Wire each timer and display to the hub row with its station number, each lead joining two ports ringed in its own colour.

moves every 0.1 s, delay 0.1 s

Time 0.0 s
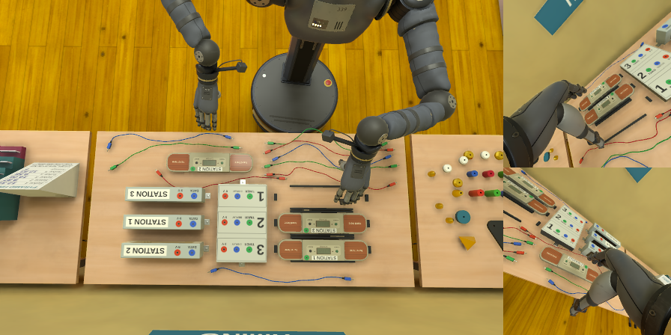C582 R470751336500600500488500401096t515488623i521606624m504606625r487607622l472604602e433674425 L568731274500600500512500599096t515512623i521394624m504394625r487393622l472396602e638717328

hold
Rm500498500
Ri498500500m500481499r500489501l500498501
Ri496500500m500456485r500458494l502476507
Ri495500500m502445462r502437467l506446496
Rm502460457r503450448l507439468
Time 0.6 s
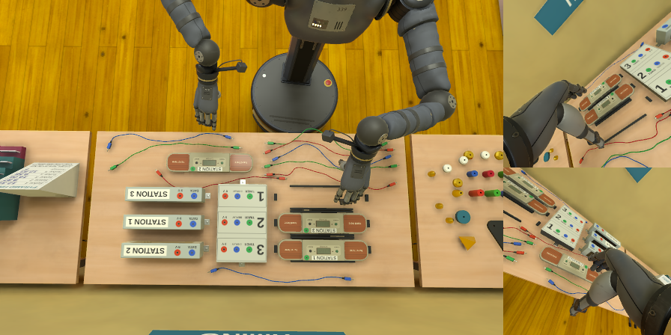C582 R470751336500600500488500401086t515488623i518605624m504571617r487576620l473588608e433674425 L568731274500600500512500599096t515512623i521394624m504394625r487393622l472396602e638717328

Ri498500500m502483470l505462455
Rm501496487l501489465
Rm500499494l500501487
Rm500500495r500501495l501500495
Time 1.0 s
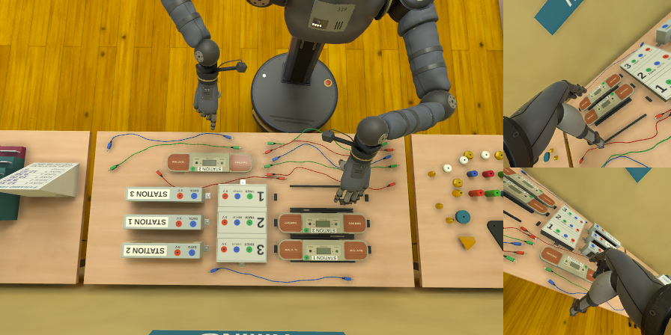C582 R470751336500600500488500401072t515488623i515605624m506544578r490539571l478538564e433674425 L568731274500600500512500599096t515512623i521394624m504394625r487393622l472396602e638717328

Rl501501496 Lm500502500
Rr500500498l501500498 Li498500500m500519499r500511501l500502501
Rr500500499l500501499 Li496500500m500544485r500542494l502524507
Li495500500m501555462r502563467l506554496
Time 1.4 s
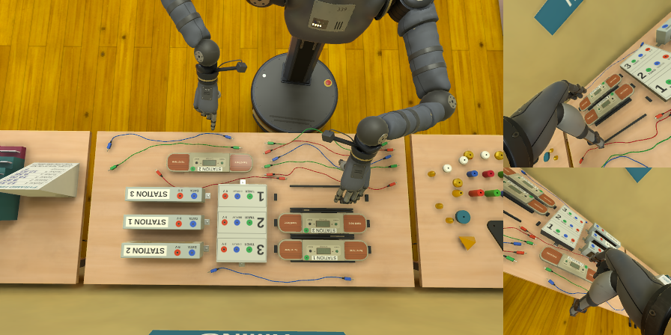C582 R470751336500600500488500401072t515488623i515605624m506544574r490540567l479538560e433674425 L568731274500600500512500599096t515512623i520394624m504407625r487401622l472398603e638717328

Lm502540457r503550448l507561468
Li498500500m502517470l505538455
Lm501504488l501511465
Lm500501494l500500486
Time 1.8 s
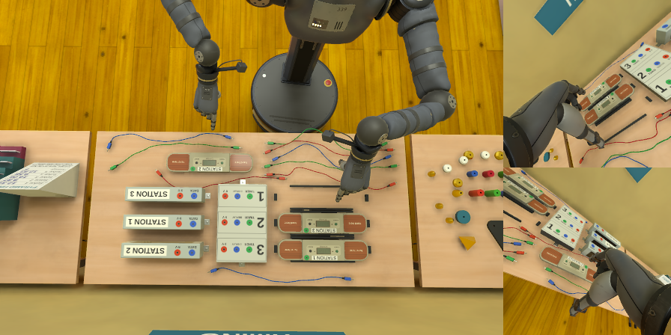C582 R470751336500600500488500401072t515488623i515606624m506544574r490540566l479539560e433674425 L568731274500600500512500599071t515512623i516395624m506456580r490460572l479463570e638717328

Lm500500495r500499495l501500495
R500498500 L500498500l501499497
R500492500e500492500 L500492500r500500498l501500499e500492500
R500485500e500485500 L500485500r500500499l500499499e500484500
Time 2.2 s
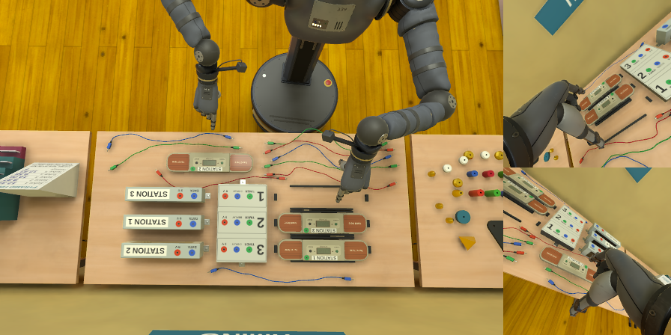C582 R470751336500600500488500401072t515488623i515605624m506544574r490540566l479539560e433674425 L568730274500600500512500599072t515512623i515394624m506456575r490460567l479462561e638717328

R500479500e500480501 L500479501e500480500
R500476501e501478502 L501476501e499479500
R500476500e501477501 L500475500e499478500
R501479500e500479500 L500479500e500479500
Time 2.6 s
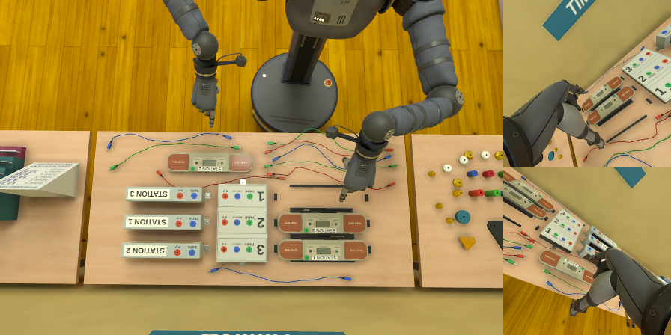C582 R470741336500600500488500401072t515488623i515606624m506544574r490540566l479539560e434665425 L568720274500600500512500599072t515512623i515394624m506456574r490460566l479461560e638709328

R500481500e500480500 L500481500e500480500
R500480500e500480501 L500480500e500480500
R500480500e500480500 L500480500e500481500
R500480500e500480500 L500480501e500481500
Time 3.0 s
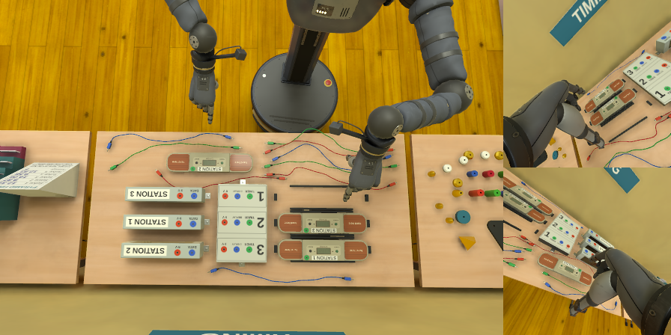C582 R470732336500600500488500401072t515488623i515606624m506544574r490540566l479539560e434656425 L568711274500600500512500599072t515512623i515394624m506456574r490460566l479461560e638699328

R500481500e499482500 L500482500e500481500
R500481500e499481500 L500481500e500481500
R500484500e499482499 L500483500e501482501
R501489501e498487498 L500489500e502486501
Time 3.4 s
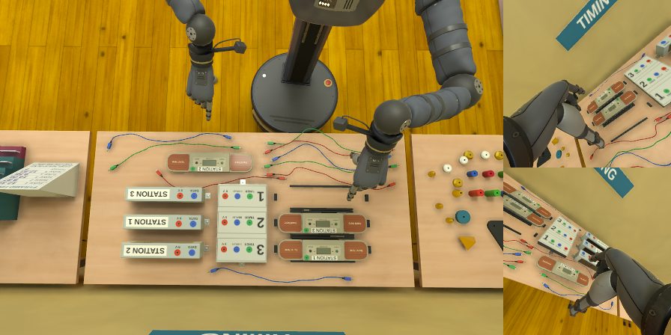C582 R470723336500600500488500401072t515488623i515606624m506544574r490540566l479539560e434647425 L568703274500600500512500599072t515512623i515394624m506456574r490460566l479461560e638691328

hold
R500500500
hold
hold
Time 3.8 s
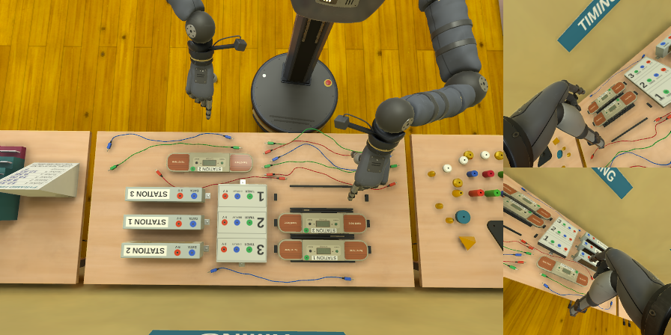C582 R470722336500600500488500401072t515488623i515606624m506544574r490540566l479539560e433644424 L568701274500600500512500599072t515512623i515394624m506456574r490460566l479461560e638687328

hold
B502500498
B511500489
B526499473
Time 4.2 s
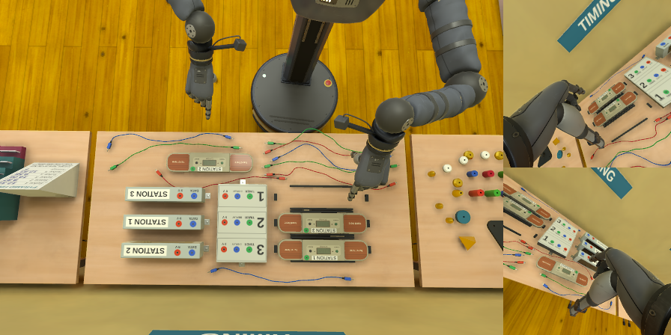C582 R470721336500600500488500401072t515488623i515606624m506544574r490540566l479539560e433644424 L568701274500600500512500599072t515512623i515394624m506456574r490460566l479461560e638687328

R498501497 L498502496 B541498458
L495504493 B550498451
B552498450
B548498453
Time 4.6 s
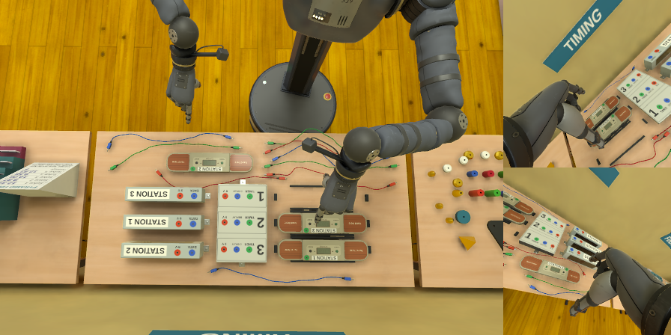C582 R454722331500600500475500403072t515488623i515606624m506544574r490540566l479539560e430644424 L543701256500600500525500597072t515512623i515394624m506456574r490460566l479461560e623687305

B538499461
B523499476
B508500491
R504498503 L505497504
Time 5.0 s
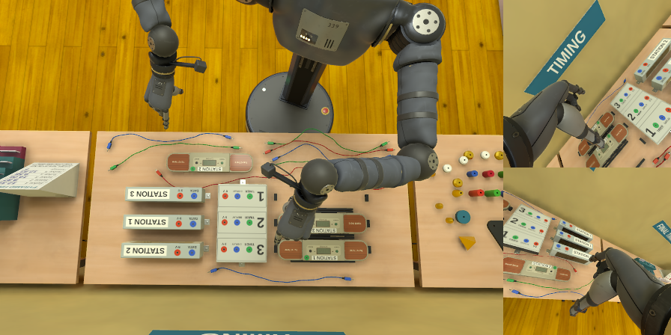C582 R442722328501600500465501406072t515488623i515606624m506544574r490540566l479539560e427644423 L522702244500600501535499594072t515512623i515394624m506456574r490460566l479461560e604687282

R504498502
hold
hold
hold
